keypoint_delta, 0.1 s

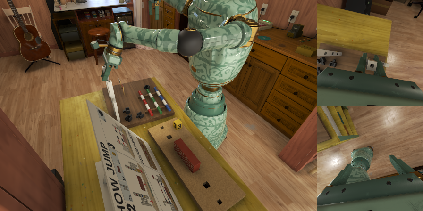R -31 273 1148, 0 100 0, -32 0 95, 110. L -250 420 690, -44 88 -18, -37 0 93, 21. Base. Camera 559, 0 65 76, 100 1 0

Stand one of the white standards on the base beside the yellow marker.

R500500500 L500500500508500481493500519 B500500500
